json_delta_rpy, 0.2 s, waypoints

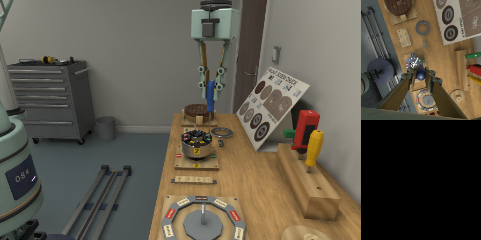R 798 69 243, 0 0 -100, 91 -42 0, 25. Camera 731 -645 432, -4 93 -38, 100 5 0

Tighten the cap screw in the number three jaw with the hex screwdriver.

{"arm": {"position": {"x": -1.0, "y": -0.1, "z": 0.1}, "rotation": {"roll": 0.0, "pitch": 0.0, "yaw": 20.3}, "grip": 0.00}}
